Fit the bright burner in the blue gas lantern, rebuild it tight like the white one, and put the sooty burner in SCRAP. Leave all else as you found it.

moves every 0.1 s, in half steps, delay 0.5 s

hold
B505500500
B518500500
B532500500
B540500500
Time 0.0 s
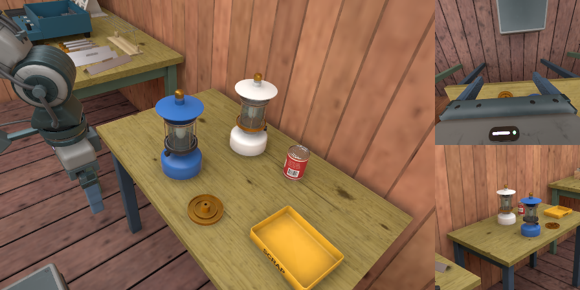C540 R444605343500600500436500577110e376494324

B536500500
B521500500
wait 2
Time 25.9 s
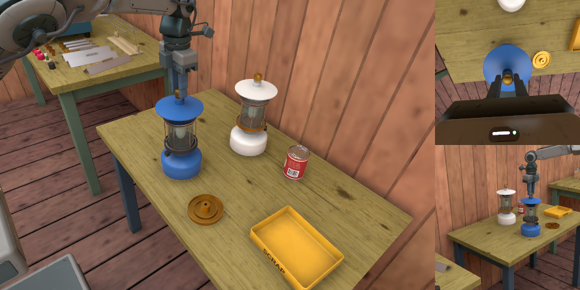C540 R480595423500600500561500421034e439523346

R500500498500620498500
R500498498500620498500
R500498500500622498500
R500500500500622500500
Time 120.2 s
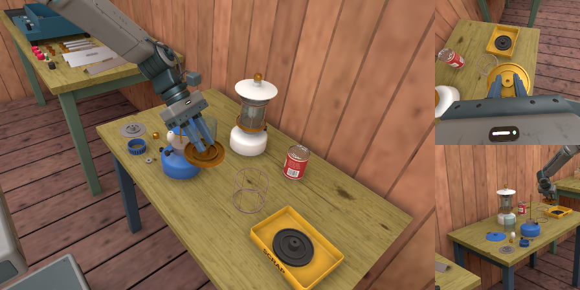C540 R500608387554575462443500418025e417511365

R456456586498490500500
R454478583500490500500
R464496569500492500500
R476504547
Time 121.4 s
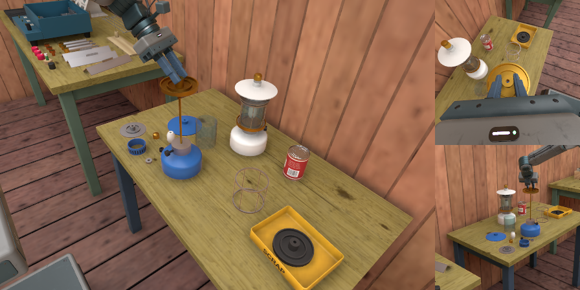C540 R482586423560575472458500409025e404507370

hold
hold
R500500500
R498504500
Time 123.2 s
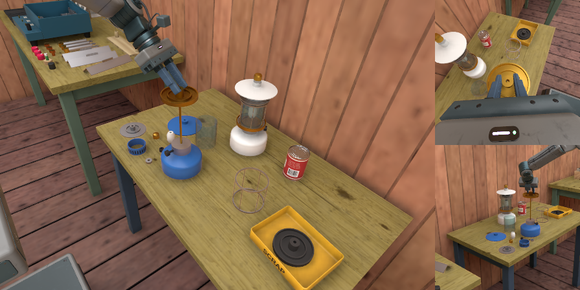C540 R482593422560575472458500409025e407509372

R498510500
R498526500
R500554500
R500576500
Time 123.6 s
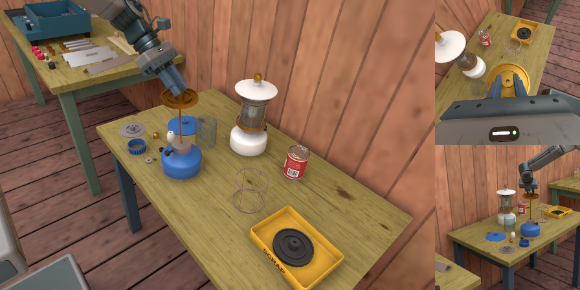C540 R482594423560575472458500409025e407509372

R500594500
R498602500
R499602498
R500592500
R500570500
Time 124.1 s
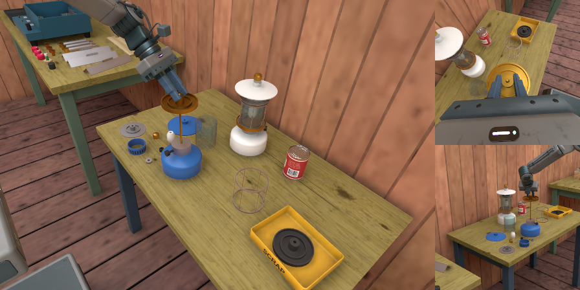C540 R482600423560575472458500409025e409511374

R498548500
R498528500
R498516500
hold
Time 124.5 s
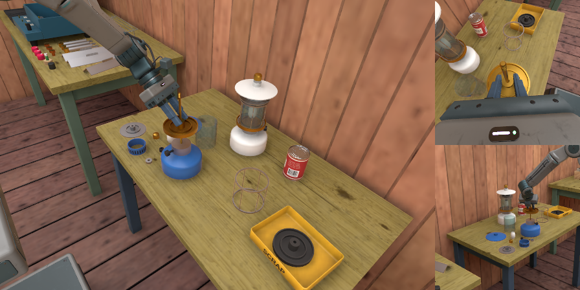C540 R482618423560575472458500409025e413519382

hold
R500502500500500502515
hold
hold
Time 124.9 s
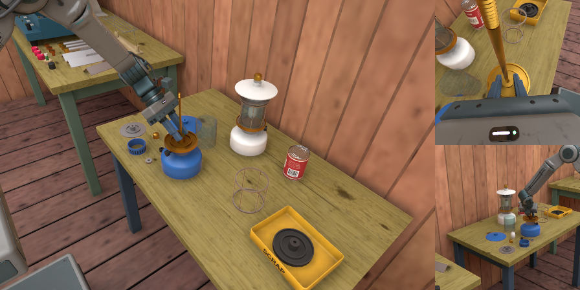C540 R482633423560575472458500409025e416525387

hold
R498498500
R491494504
R481488510
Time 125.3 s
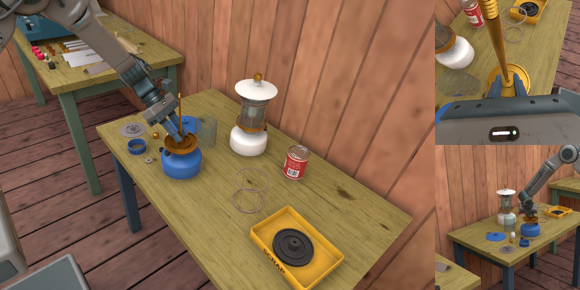C540 R482633423560575472458500409027e416526388

R467480525
R459476539502498500500
R467482558501486504500
R482496570502474509497
R492512579501466511500
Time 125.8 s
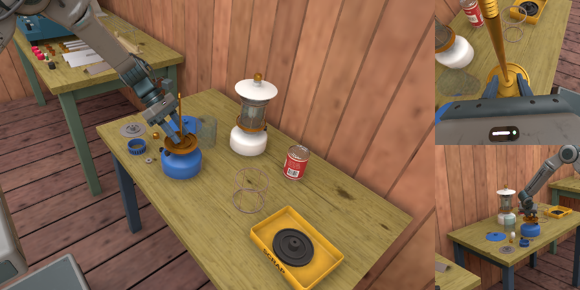C540 R482633423560575471458499409040e416525387

R496524581503464511500
R491540578503462513500
R487556567503464513500
R485566550504470509500
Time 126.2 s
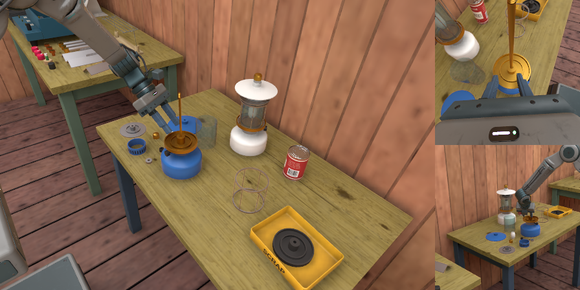C540 R474629431560576474461499408040e412524388

R488564532502478507500
R492550516501486504500
R497534505
R500518500
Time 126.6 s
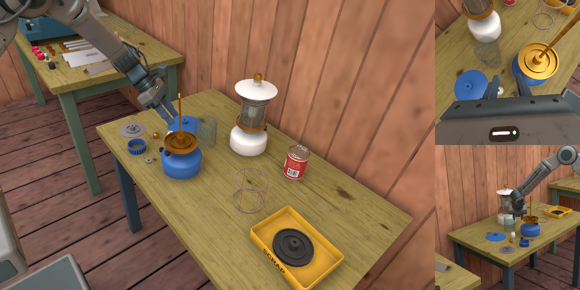C540 R473634447558581490486498401037e415528391

hold
hold
hold
hold
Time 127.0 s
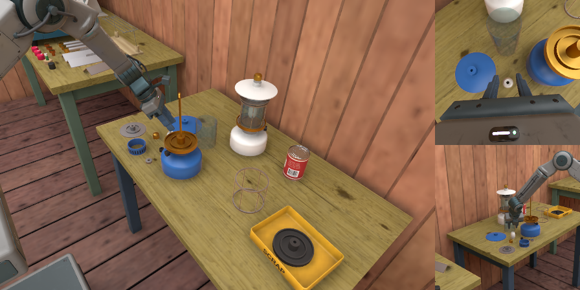C540 R470646455554584501503499400037e418535395

R500512500
R500528500
R500544500
R500548500
R498534500e508522510
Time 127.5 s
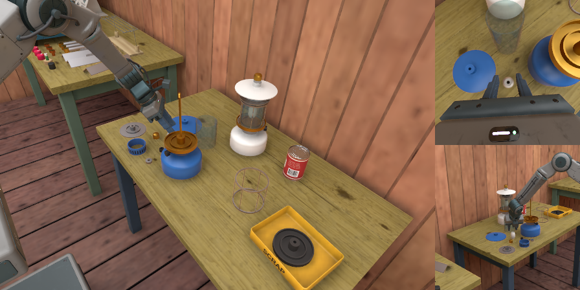C540 R470649455554584501503499400037e418537396

R498516500
R500504498
R500502500
hold
